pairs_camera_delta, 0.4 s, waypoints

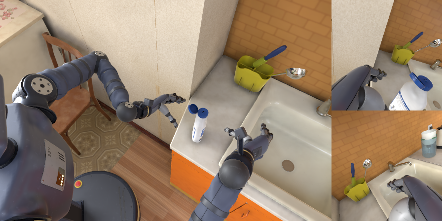R 259 60 769, -7 -39 92, 100 -7 5, 96, tips 15 -12 123, 21 106 124, 4 106 125, -13 107 122, -28 104 102. L 53 6 953, 79 47 38, -26 83 -49, 96, tips 15 12 123, 21 -105 124, 4 -106 125, -12 -107 121, -28 -104 102. Camera 1787, 0 -51 -86

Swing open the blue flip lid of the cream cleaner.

R: position x=+0 y=+1 z=+1 rotation rx=+0.0 ry=-0.1 rz=-0.3 thumb thumb_x=+0 thumb_y=+0 thumb_z=+0 | L: position x=-9 y=-7 z=-8 rotation rx=-0.7 ry=+0.1 rz=+0.3 thumb thumb_x=+0 thumb_y=+0 thumb_z=+0 index index_x=+0 index_y=+0 index_z=+0 middle middle_x=+0 middle_y=+0 middle_z=+0 ring ring_x=+0 ring_y=+0 ring_z=+0 little little_x=+0 little_y=+0 little_z=+0
